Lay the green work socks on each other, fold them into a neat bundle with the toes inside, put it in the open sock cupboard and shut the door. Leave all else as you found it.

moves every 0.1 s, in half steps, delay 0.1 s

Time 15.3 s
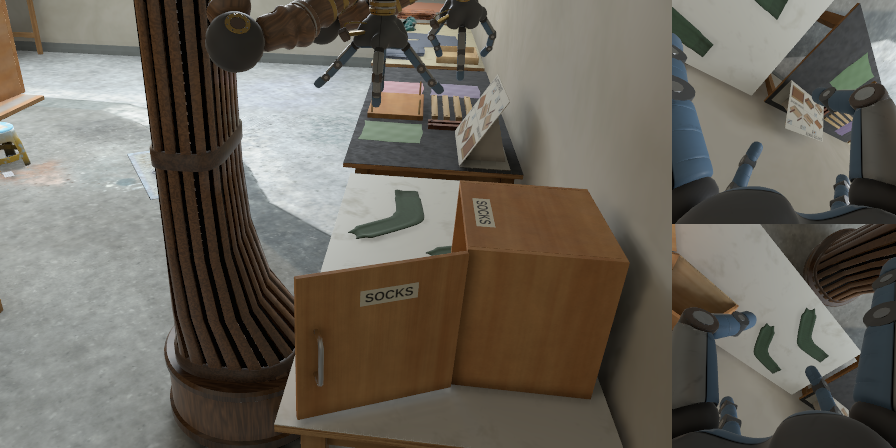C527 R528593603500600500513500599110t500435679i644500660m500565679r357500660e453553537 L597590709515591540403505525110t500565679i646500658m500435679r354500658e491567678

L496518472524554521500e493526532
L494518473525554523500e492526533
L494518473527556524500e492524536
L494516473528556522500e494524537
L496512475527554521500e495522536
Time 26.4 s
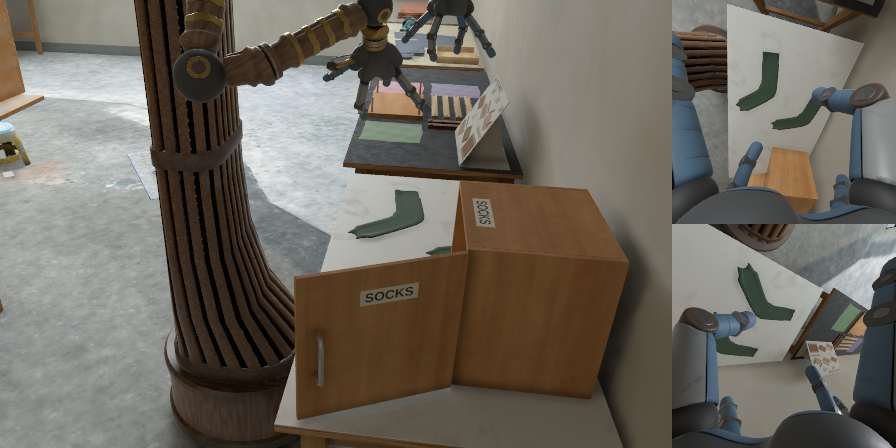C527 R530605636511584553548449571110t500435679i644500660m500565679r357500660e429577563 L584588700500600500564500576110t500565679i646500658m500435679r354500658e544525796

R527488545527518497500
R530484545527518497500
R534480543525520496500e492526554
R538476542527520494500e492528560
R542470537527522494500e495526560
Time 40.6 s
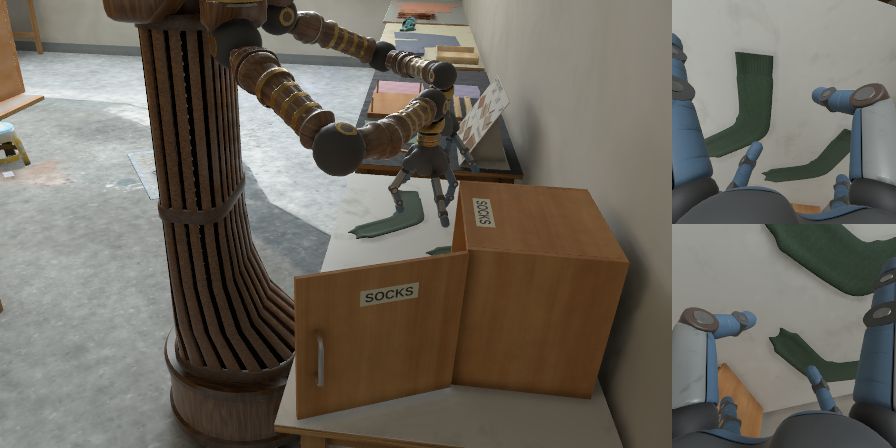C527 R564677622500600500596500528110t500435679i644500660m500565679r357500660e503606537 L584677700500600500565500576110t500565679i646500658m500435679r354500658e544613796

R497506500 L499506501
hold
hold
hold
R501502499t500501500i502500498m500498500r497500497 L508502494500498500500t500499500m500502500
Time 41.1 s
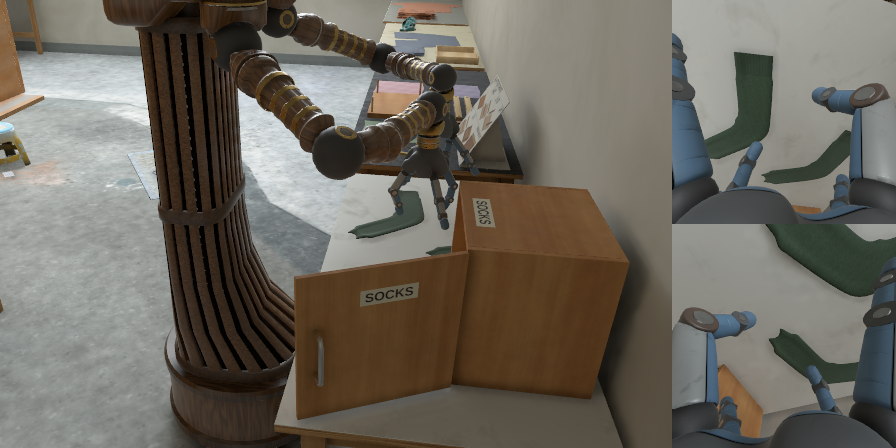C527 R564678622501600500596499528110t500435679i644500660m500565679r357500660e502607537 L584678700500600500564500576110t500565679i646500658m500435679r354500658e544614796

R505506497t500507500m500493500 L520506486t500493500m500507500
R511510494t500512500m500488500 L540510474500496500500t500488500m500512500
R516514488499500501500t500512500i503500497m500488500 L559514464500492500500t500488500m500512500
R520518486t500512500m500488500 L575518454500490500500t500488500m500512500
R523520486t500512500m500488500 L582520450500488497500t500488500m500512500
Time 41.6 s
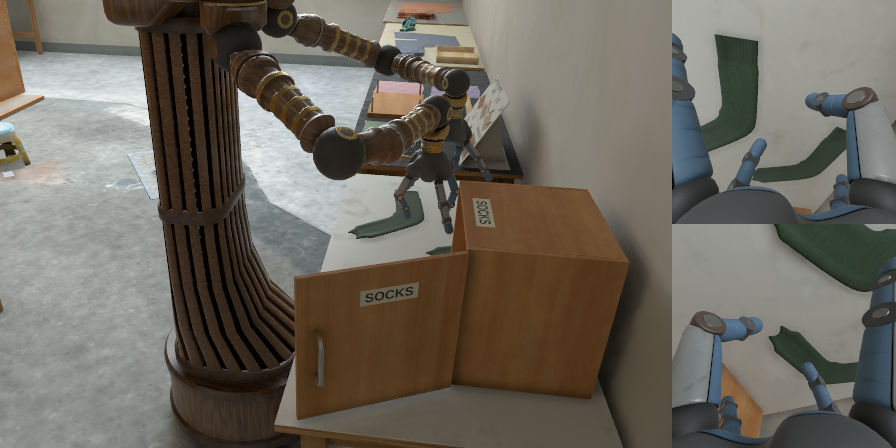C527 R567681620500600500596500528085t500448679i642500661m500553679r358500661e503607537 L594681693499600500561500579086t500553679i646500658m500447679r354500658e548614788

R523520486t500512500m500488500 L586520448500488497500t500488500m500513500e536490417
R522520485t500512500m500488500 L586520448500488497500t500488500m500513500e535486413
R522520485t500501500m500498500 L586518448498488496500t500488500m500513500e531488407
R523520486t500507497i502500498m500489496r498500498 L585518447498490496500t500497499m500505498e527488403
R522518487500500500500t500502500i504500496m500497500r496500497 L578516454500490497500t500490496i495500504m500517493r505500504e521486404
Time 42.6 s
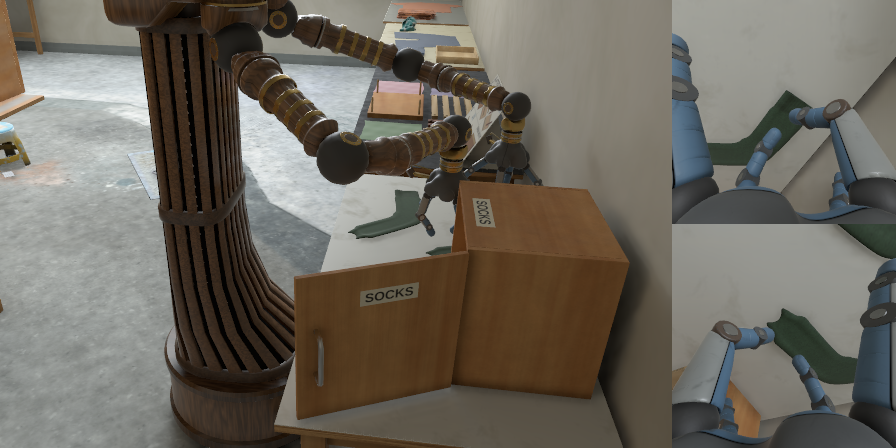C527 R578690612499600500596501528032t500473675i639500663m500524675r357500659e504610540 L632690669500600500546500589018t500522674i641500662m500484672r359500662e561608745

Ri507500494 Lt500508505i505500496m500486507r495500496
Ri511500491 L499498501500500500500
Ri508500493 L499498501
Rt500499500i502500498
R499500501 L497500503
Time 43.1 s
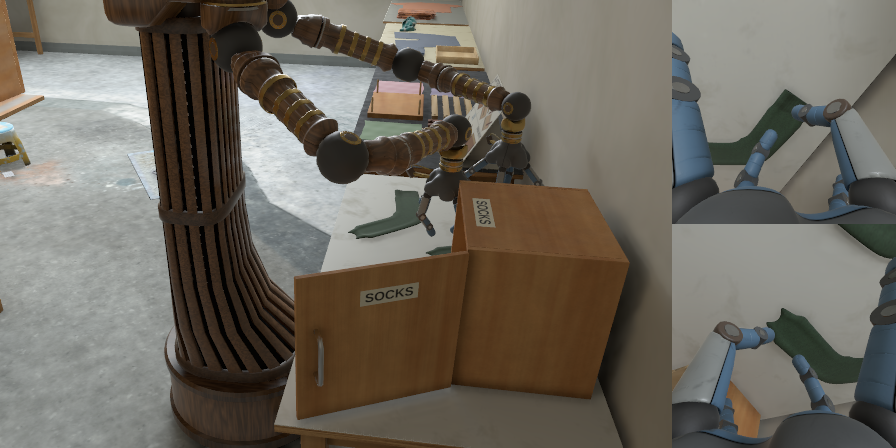C527 R578690612499600500596501528045t500468679i647500657m500532679r354500658e504610540 L633690669500600500546500589039t500529679i646500658m500471679r354500658e561608745

R497508503501502499500 L497508503
R497518503 L498520506497500500500
R496534504501502496500 L498534506496500502500
R498546506500502494500e493524507 L499546507495500503500
R497548503500502494500e493524507 L499548507
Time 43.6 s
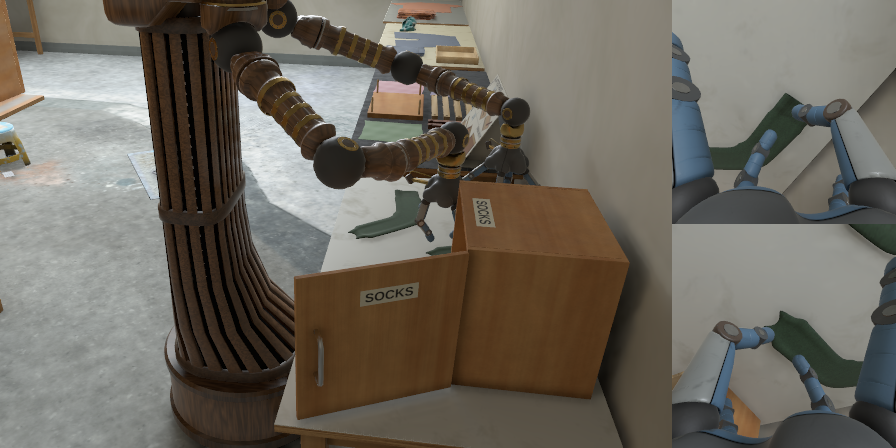C527 R578696613501600501596499526046t500467679i646500658m500533679r354500658e503613540 L632696670499600498546502589039t500529679i646500658m500471679r354500658e560610745

R497542503501502496500e493522507 L499542507497500500500
R497536503e498520509 L497536503
R499528501 L497528503
R497518503 L496520502
R499510501 L497510503
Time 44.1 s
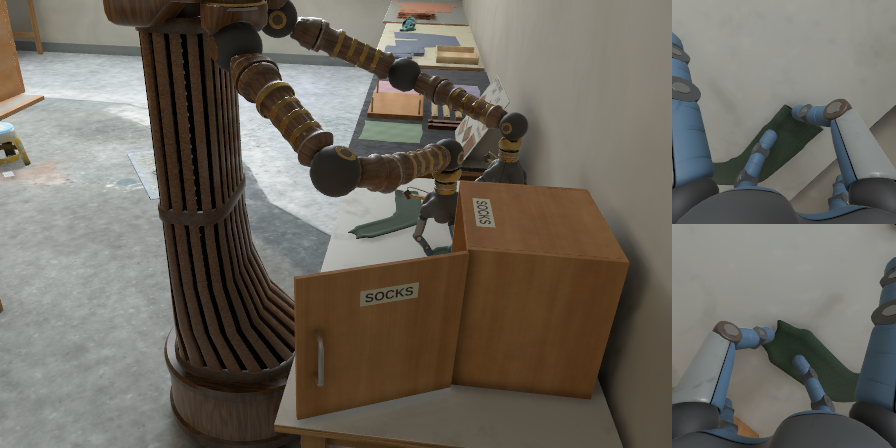C527 R578707613503600501597497525046t500467679i646500658m500533679r354500658e501618541 L633707671498600497546504588039t500529679i646500658m500471679r354500658e558615743

R499504501 L497504503
hold
L497500500
Lt500501500
Lt500502500
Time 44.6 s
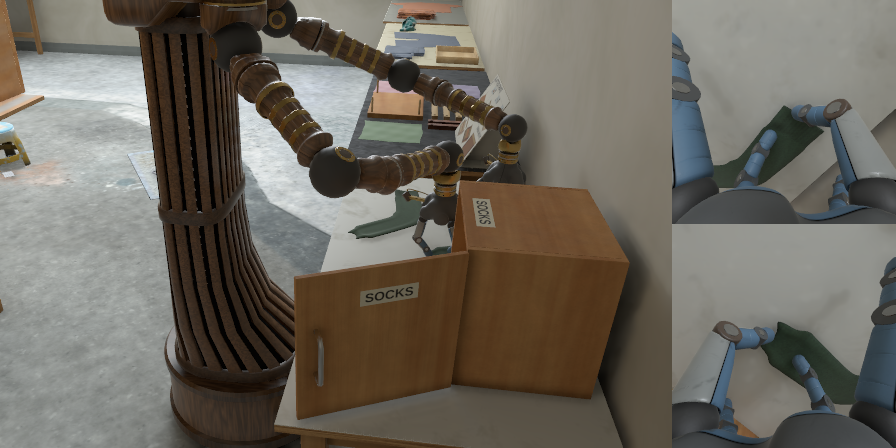C527 R578708613503600501597497525045t500468679i646500658m500533679r354500658e501619542 L633708671498600497546504589039t500529678i646500658m500471679r354500658e558616742

hold
R499504501 L497504503t500502501
R500506503 L497506503
R500508503
Rt500499501 Lt500502502
hold
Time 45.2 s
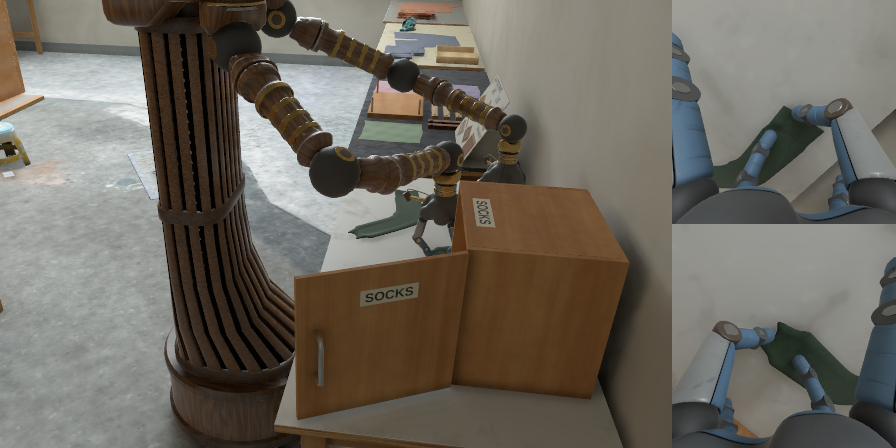C527 R578708613503600501597497525045t500468678i646500658m500533679r354500658e501619542 L633708671499600497547503588039t500529678i646500658m500471679r354500658e558616742

hold
Rm500501500
Rt500501501m500497500 Lt500499501m500503500
R500506503t500504500m500495500 L497506500t500496501m500505500
R503506503t500504500 L496506499t500496500m500505500
R504508504t500505500m500495500 L494508495t500495500m500505500
R504506504t500504500m500495500 Lt500495500m500505500
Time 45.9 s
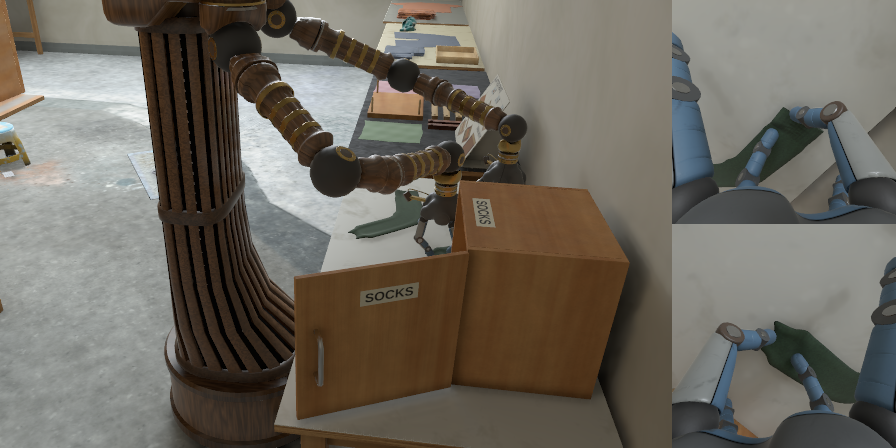C527 R578708613503600501597497525036t500472678i646500658m500528679r354500658e502619542 L633708670499600497546503589029t500524679i646500658m500476679r354500658e558616741

Rt500504500m500495500 L494506498t500496500m500505500
R502506504t500504500m500495500 L494506498t500496500m500505500
R503506503m500496500 L494506498t500496500m500505500
R504506504t500503501m500496501 L494506498t500496500m500505500
Rt500503501m500496501 Lt500496500m500504500
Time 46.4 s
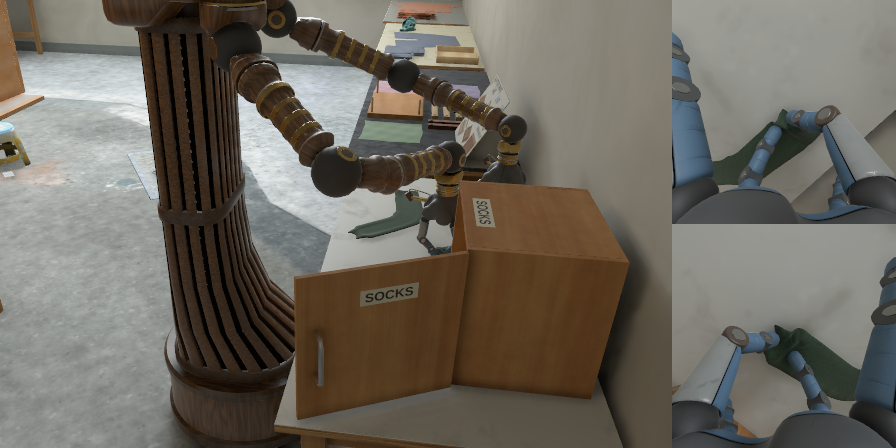C527 R579708614503600501597497525023t500478678i646500658m500520678r354500658e502619543 L632708669498600497546504588014t500517678i646500658m500483678r354500658e558616741

R502506504t500504500m500496500 L494506500t500496501m500504501
R504506504t500505500m500495500 L496504499t500497501m500504501
Rt500504500m500495500 L496504499t500496500m500504500
R502506504t500504501 L496506499t500495500m500505500
R502506504t500504501m500496501 L494506500t500495500m500505500
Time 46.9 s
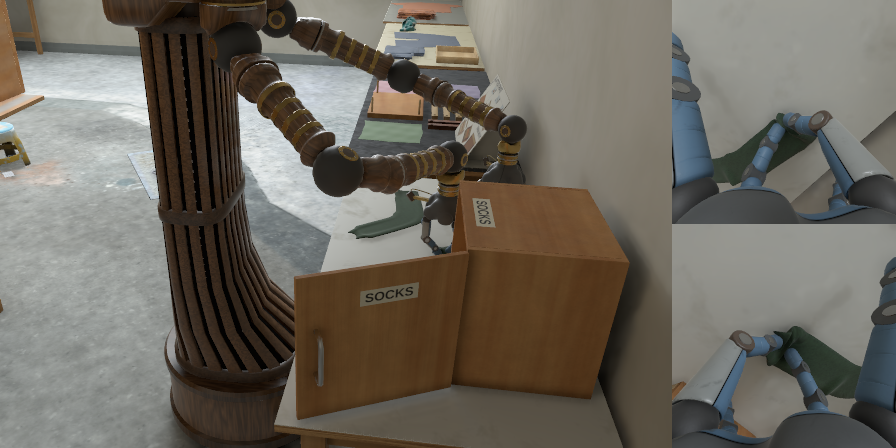C527 R581708614503600501597496525009t500485678i646500658m500513678r354500658e503619543 L632708668498600497546504588001t500511679i646500658m500490679r354500658e558616741

R503506503t500504500m500496500 L494506500t500495500m500499500
R503506503t500505500m500496500 L494508498t500494497m500508496
R502506504t500505500m500496500 L493508496499500501500t500484490i496500503m500523486r504500503
Rt500505500m500496502 Lt500476483i493500506m500535475r507500506
R500506503t500502499m500495502 Lt500473481i492500506m500538471r508500506
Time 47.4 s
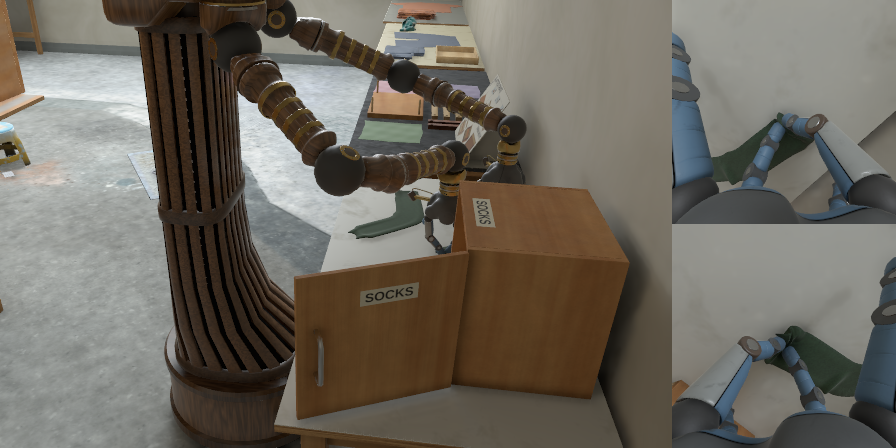C527 R582707614503600501597496525000t500489680i646500658m500509680r354500658e504619544 L631708668498600496546504589000t500509680i642500661m500490679r358500661e558616741

Rt500513493i497500502m500485491r503500503 Li492500506r508500506
Rt500524486i493500506m500472479r507500506 Li492500506r508500506
Rt500532479i492500506m500464468r508500506 Li492500505r508500505
Ri492500506m500463469r508500506 Li492500505r508500505
Ri492500506r508500506 Li492500505r508500505
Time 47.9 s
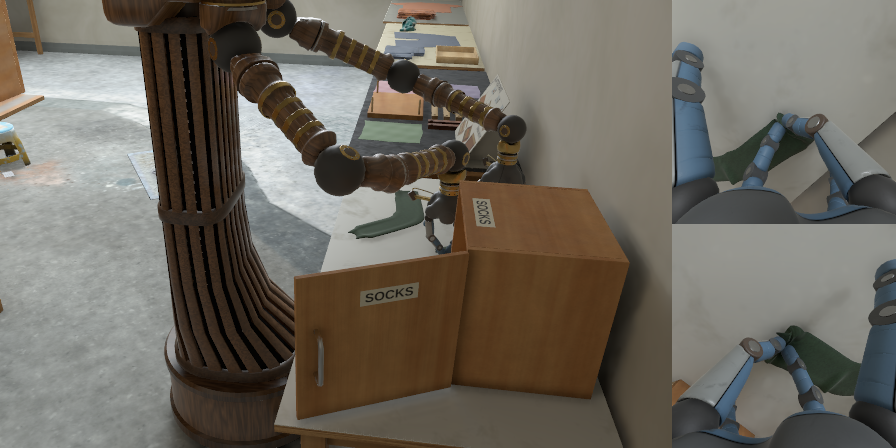C527 R582707614504600501597496525000t500490680i638500664m500508680r362500664e504619544 L631708668498600496546504589000t500509680i631500669m500490679r369500669e558616741

Ri492500505r508500505 Li492500505r508500505
Ri492500505m500462470r508500505 Li491500505r509500505
Ri492500505r508500505
R499506501i492500505r508500505 L494504500i495500502r505500502
R497498503i491500505r509500505 L493496502i496500501r504500501
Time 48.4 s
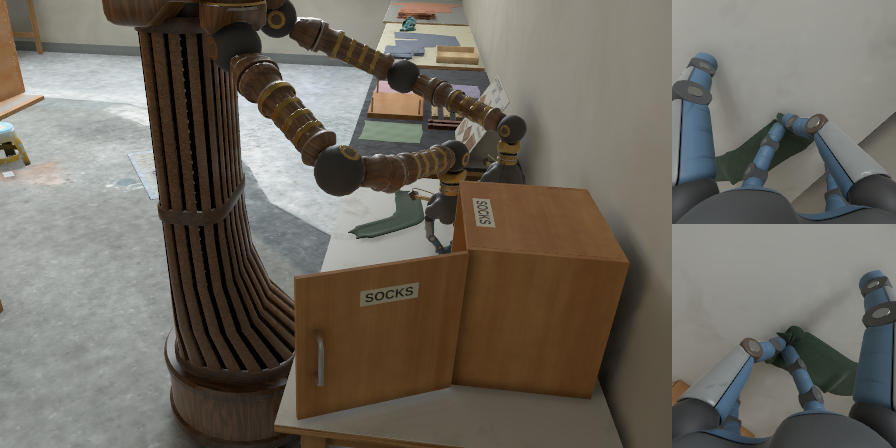C527 R582707614504600501597496525000t500490680i625500672m500508680r375500672e503619544 L631708668498600496546504588000t500509680i619500676m500490679r381500676e558616741

R496482504i492500504r509500504 L490482505i497500501r503500501
R492460506i494500503r507500503e507480495 L488460508
R491440508i496500502e508470491 L484440512
R488430508e509470492 L480428514e509472532
R486430509e509470492 L477428514
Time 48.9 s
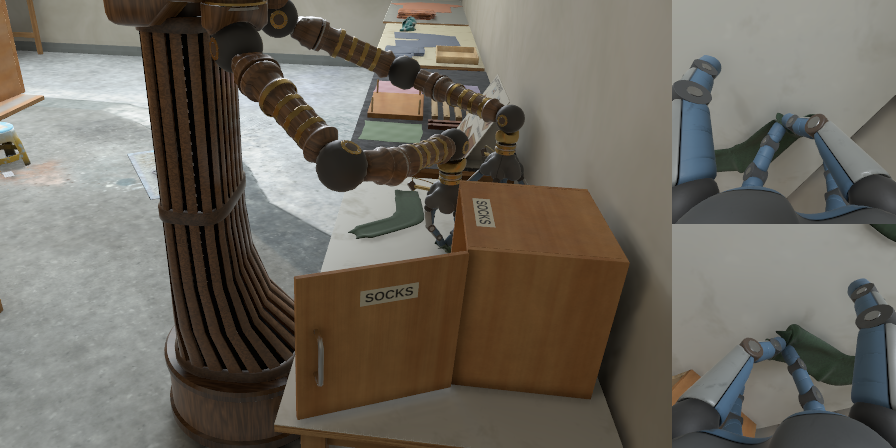C527 R581698615504600501597496525000t500490680i617500677m500508680r384500676e504616542 L629698669498600496546504589000t500509680i616500677m500490679r384500677e558615747

R485434511500498500500 L473432519501498501500
R482440514499494501500 L463440526501494501500
R474450520499488501500 L451450534501488501500
R469456526499484501500 L439458542501484501500
R462464528499480504500 L429464547501482501500e484504566
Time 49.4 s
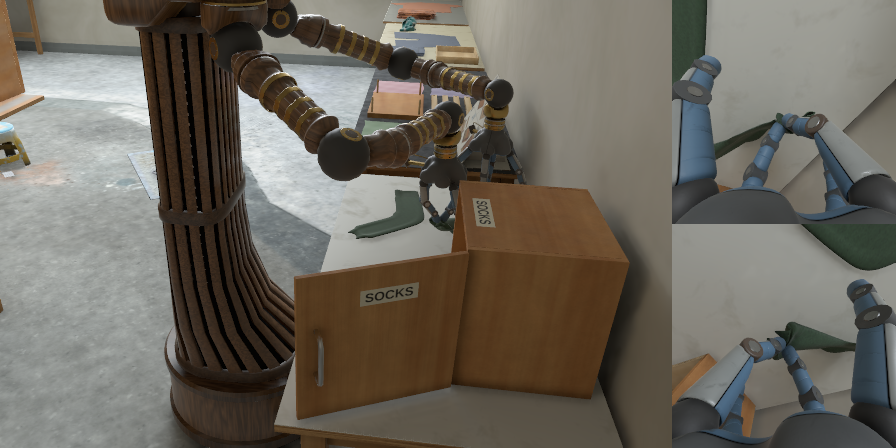C527 R576682619504600501595496531000t500490680i616500677m500508680r384500677e505608539 L619682676499600497540503591000t500509680i616500677m500490679r384500677e558610761

R461468529499478504500e516478503 L426468550501482501500
R462470528499478504500 L425470551503480503500
R463470526499480504500 L428472548503480503500
R467474525500482503500 L432474544503482503500
R471478520499484501500 L444478536503486503500
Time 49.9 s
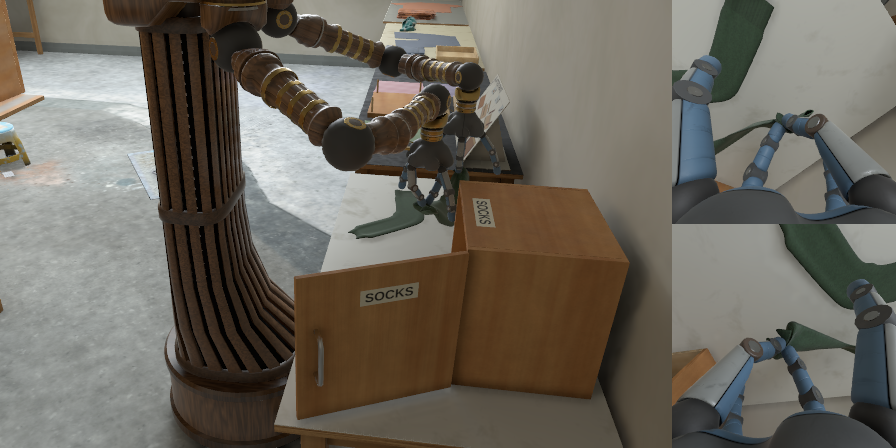C527 R565673626501600500587499549000t500490680i616500677m500508680r384500677e507603539 L600673689501600498523501597000t500509680i616500677m501490679r384500677e552613781

R480484514499490501500 L462486525503490503500
R488490508500494503500 L477492514
L489498506501498501500
hold
R499500501
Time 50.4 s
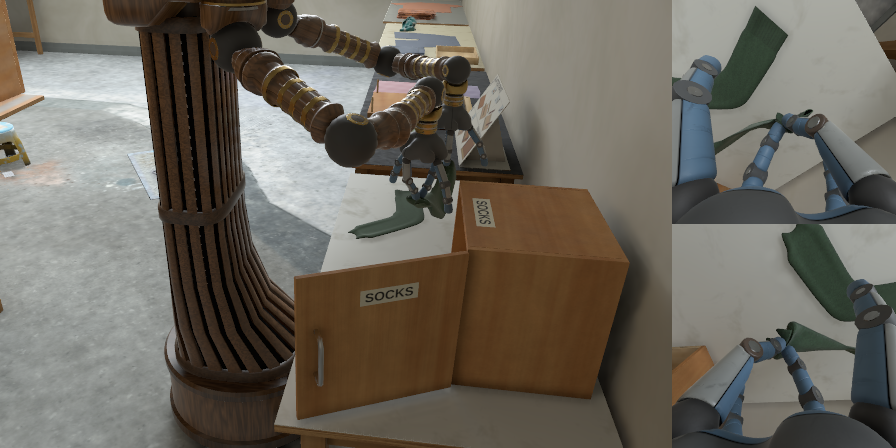C527 R562671629499600500583501555000t500490680i616500677m500508680r384500677e509601539 L592671694500600500517500599000t500509680i616500677m501490679r384500677e548615788

L497498500
hold
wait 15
R489506503 L492506503
R479514508 L482514508
R465524515499502499500 L470526516
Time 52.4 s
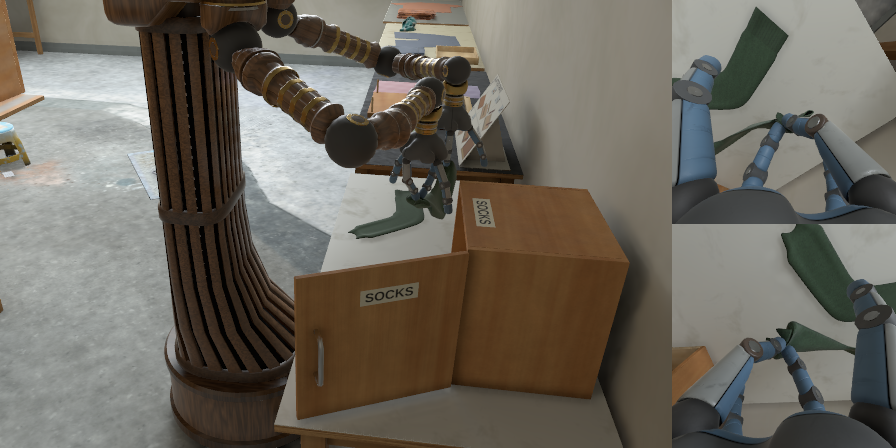C527 R561671629499600500583501555000t500490680i616500677m500508680r384500677e508602540 L592671694500600500517500599000t500509680i616500677m501490679r384500677e548615788

R453532520e493522502 L459534522e476522527
R445536526500502500500e493524505 L449536527500502500500e471522533
R444534530e493528505 L445534532
R442534532e496530510 L442532532
R444534530500500500500e498530511 L442532532
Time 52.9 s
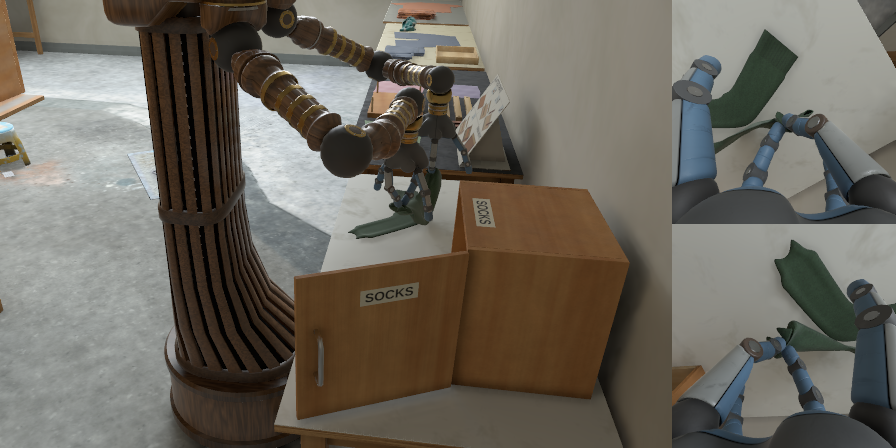C527 R548681636500600500584500554000t500490680i616500677m500508680r384500677e506609541 L579681701500600500518500598000t500509680i616500677m501490679r384500677e538623798

R447534530 L445534529
R448534529 L449536527
R452536527 L453536525
R455540524 L455538524
R460540521 L460540521
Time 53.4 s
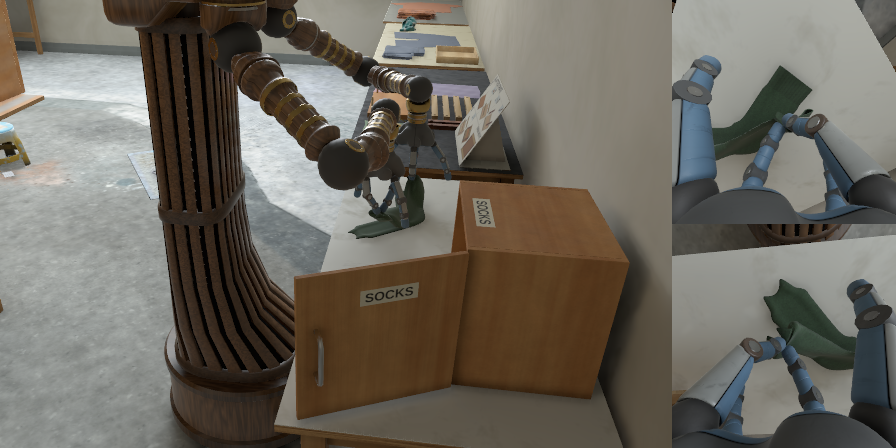C527 R534691643500600500584500554000t500490680i616500677m500508680r384500677e505618544 L565691709500600500518500598000t500509680i616500677m501490679r384500677e527630806

R466538518 L466540518
R475538513 L475538513
R486536506 L485536508
R493528502 L493526505
R496516502e499502501 L497516500
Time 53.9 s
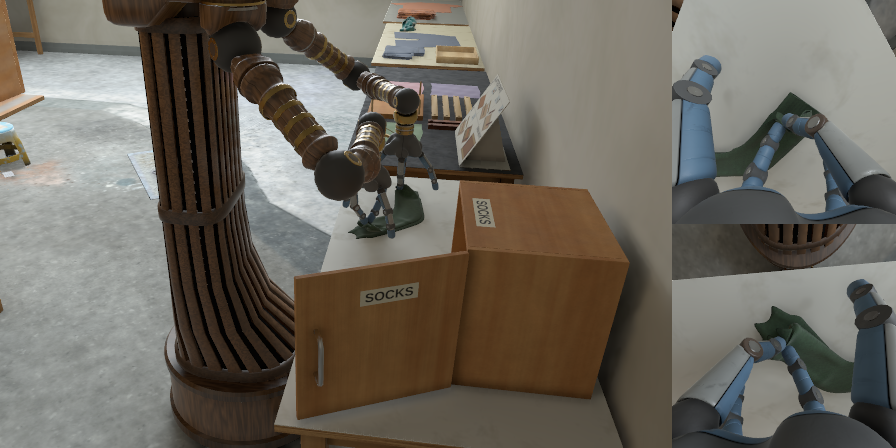C527 R528702647500600500584500554000t500490680i616500677m500508680r384500677e503625547 L559702712500600500518500598000t500509680i616500677m501490679r384500677e520634809

R497506500e503496500 L497506500
R499502499 L497502500
hold
hold
hold
hold
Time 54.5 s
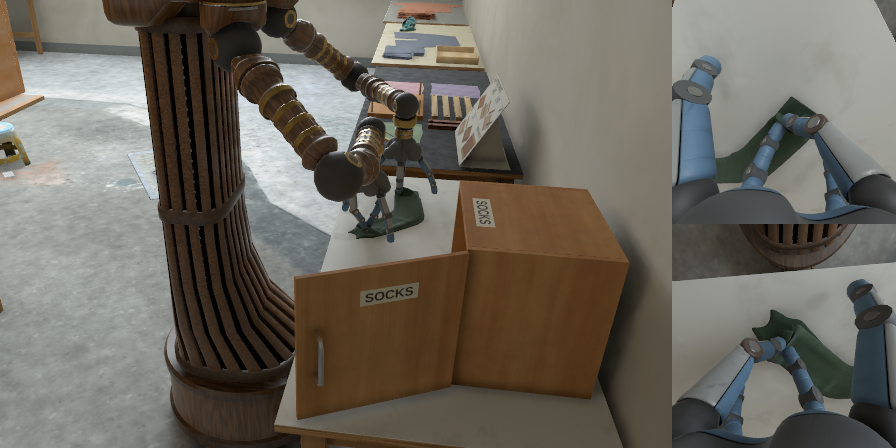C527 R528703647500600500584500554000t500490680i616500677m500508680r384500677e503624547 L559703712500600500518500598000t500509680i616500677m501490679r384500677e520634809

L499498499
hold
L499498499
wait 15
Rt500521485i504500498m500471477r496500498 Lt500480485i504500498m499530477r496500498
Rt500499495i517500491m500497491r483500491 Lt500500495i515500492m499508491r483500491
Rt500478498i521500488m500520497r479500488 Lt500516499i523500487m499485498r479500487
Rt500473501i519500488m500529501r478500486 Lt500518501i520500487m499479501r479500486
Rt500475502i513500490m500530504r485500489 Lt500519502i515500488m500477504r484500488
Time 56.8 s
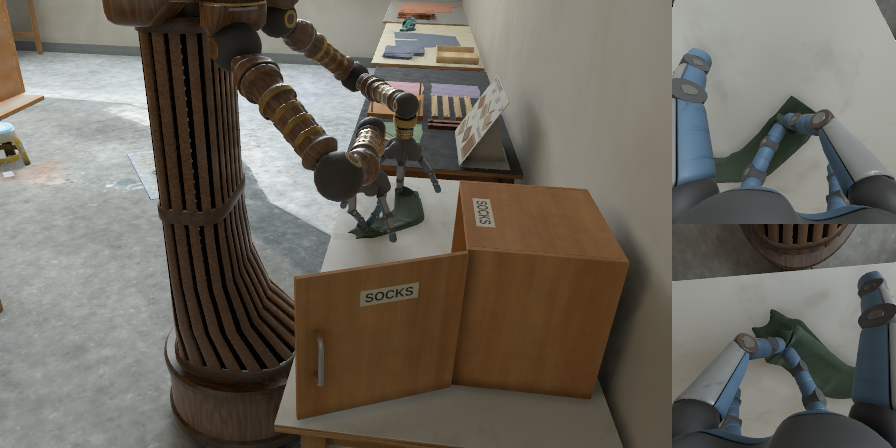C527 R528703647500600500584500554018t500478677i634500668m500516675r366500667e503624547 L559703712500600500518500598012t500518677i635500667m500486675r367500667e520634809

Rt500489500i509500492m500516502r491500492 Lt500508501i506500495m500488503
Rt500497500i506500494 Lt500502500m500496501
Rr497500497
Li504500496m500501500
R499498499
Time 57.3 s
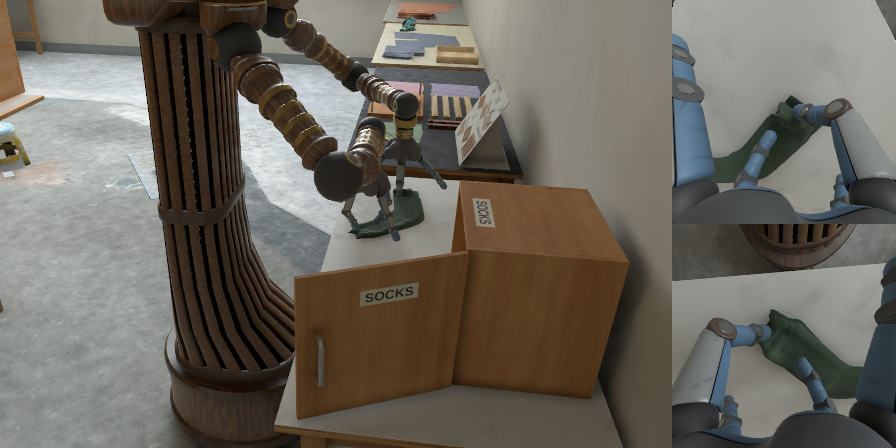C527 R528703647500600500584500554057t500461679i645500658m500538678r358500661e503624547 L559703712500600500518500598041t500530679i643500660m500470679r355500658e520634809

Li503500497
Rr496500496 Li505500496
R499496499r496500496 L499496499i503500497
R499492499 L499492499i502500498
R497480500 L497478503
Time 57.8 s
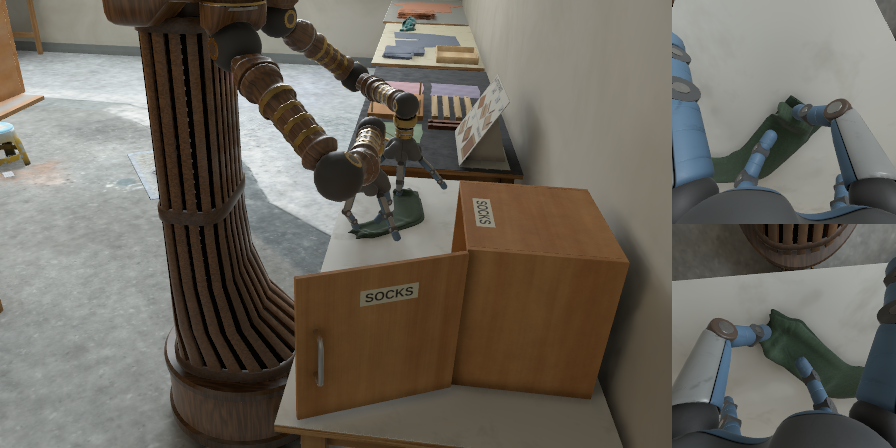C527 R528703647500600500584500554057t500462679i646500657m500538678r357500660e503624547 L559703712500600500518500598040t500530679i645500658m500471679r355500658e520634809

R497466500 L499462510
R497460500 L505450531
R496464499 L506444559
R497476497 L511444587
R494484498 L510448606
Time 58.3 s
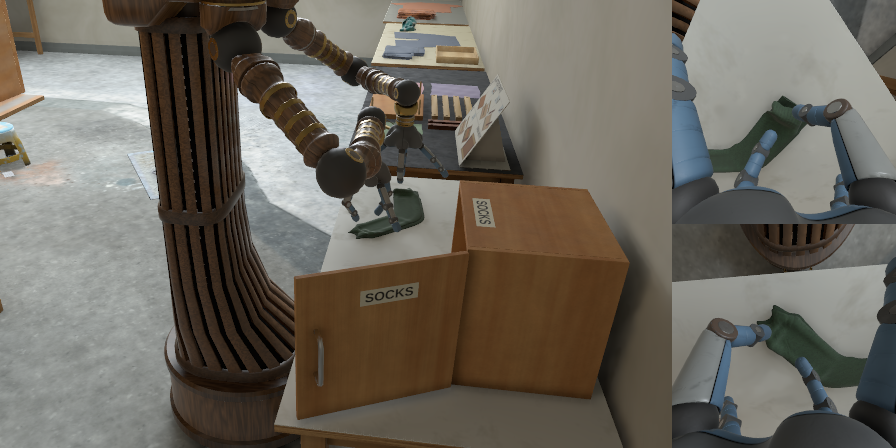C527 R527695647500600500584500554057t500462679i646500657m500538678r357500660e504621546 L560693719500600500518500598040t500530679i646500658m500471679r355500658e519629815

R493488499 L512450615
R494490498 L514450617e443446567
R496492496 L514450614
R494492495 L514450614
R493490496 L512450613
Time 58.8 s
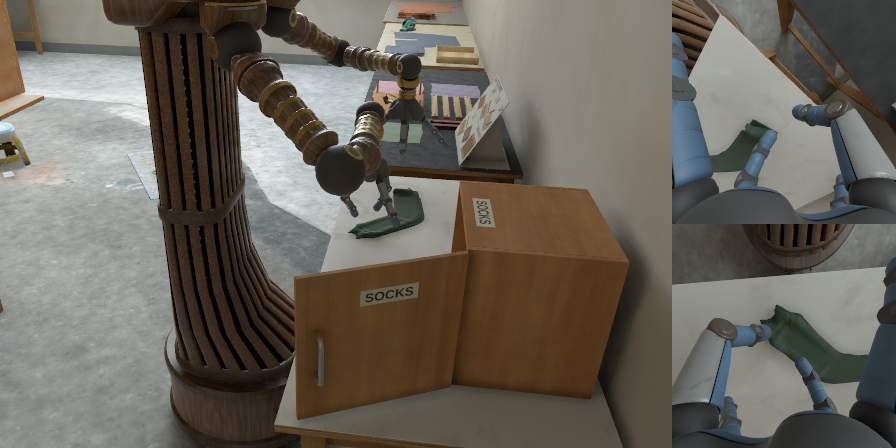C527 R526692646500600500584500554057t500462679i646500657m500538678r357500660e504620545 L564679750500600500518500598040t500530679i646500658m500471679r355500658e503616834

R493490496 L513452608
R494492498 L511462587
R497494497 L506474559
L503484530
L500494508
